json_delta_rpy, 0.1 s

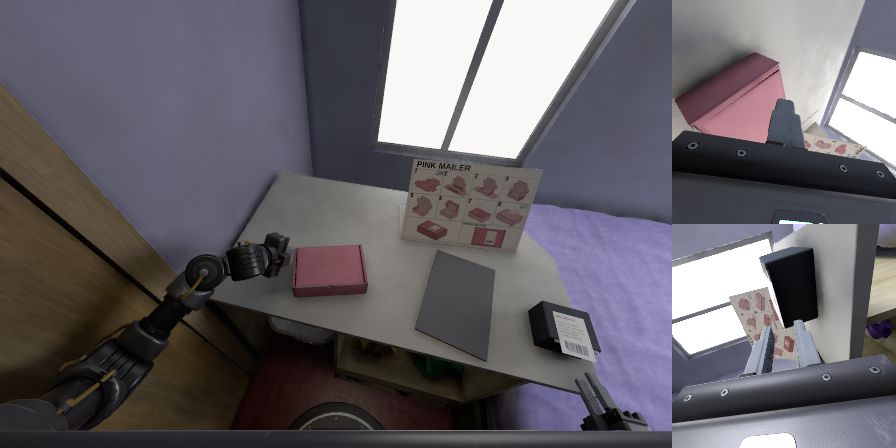R 242 -593 83, 96 -18 -21, -20 7 -98, 26. L 577 139 144, 65 -32 -69, 62 -31 72, 0. Base. Head 0 49. Camera 128 1 779, 66 0 -75, 0 -100 0

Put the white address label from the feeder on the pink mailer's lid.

{}
